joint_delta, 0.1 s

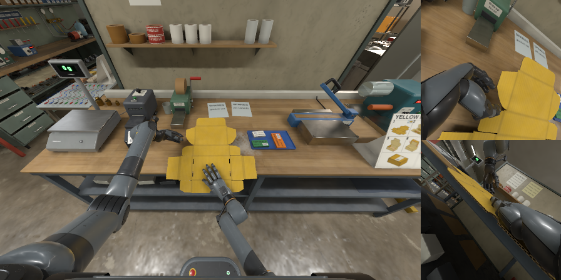R joints -11 -3 -25 70 -15 22 -4, 515 -16 795, 70 24 -68, 54 45 71, 29, tips 59 103 74, 33 143 96, 6 153 101, -22 144 96. L joints 32 17 -1 67 54 -65 49, 702 173 962, -1 -89 -45, -82 -25 51, 36, tips 17 -19 123, 26 -71 124, 6 -72 124, -15 -73 121. Torso joints 779. Base. Head 0 46. Camera 130 0 1535, 70 0 -72, 0 -100 0

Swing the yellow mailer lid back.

R524498499452560571421501t499500500i500500498m500500500r500499501 L518495515446528523475491t501488498i500505499m500503499r500500500 B500500500
